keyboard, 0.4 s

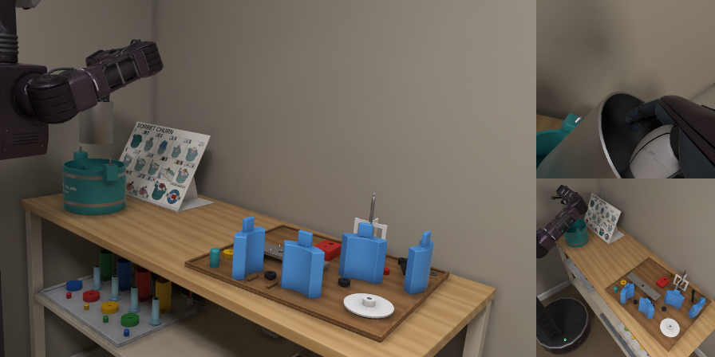R -571 206 1740, -4 99 10, -30 -11 95, 78, tips 12 -3 105, 20 88 104, 6 86 106, -8 34 55, -18 33 50. Base. Camera 547, 2 22 97, 100 -7 0

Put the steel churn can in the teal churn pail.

> a6 f23 w2 q1 z3 thumb 1 2 1 index 0 -2 0
